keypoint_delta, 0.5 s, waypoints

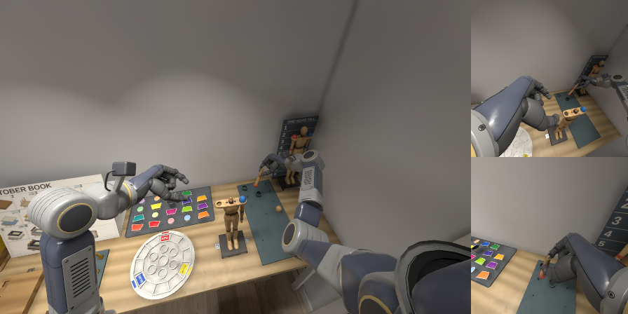R 123 621 561, -60 79 -11, -22 -4 98, 2, tips 16 34 123, 17 57 125, 7 45 63, -10 43 55, -22 42 51. L -135 390 292, 69 70 15, 21 0 -98, 23, tips 15 -20 124, 15 -74 126, 6 -43 74, -10 -40 66, -22 -39 59. Base. Camera 1633, 0 69 73, 100 0 0

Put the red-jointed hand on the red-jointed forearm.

R487546510535524515537524506t501511496i501489496m500499500r500499500l501500500 L500500500t500501500i500501500m500500500r500500500l500500500 B500500500
